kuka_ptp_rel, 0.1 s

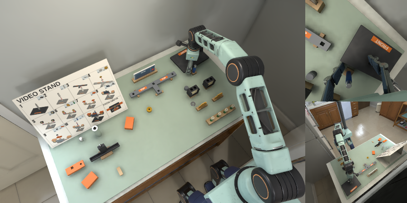R joints 19 65 6 53 -11 55 -61, 700 -220 42, 12 -10 -99, 75 -64 15, 88. Torso joints 377. Base. Camera 169 357 987, 40 -25 -88, -52 -85 0

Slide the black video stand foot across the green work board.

PTP_REL {A1 -0.29, A2 0.88, A3 -0.49, A4 -1.81, A5 0.31, A6 1.25, A7 1.75}
GRIP(88.1)
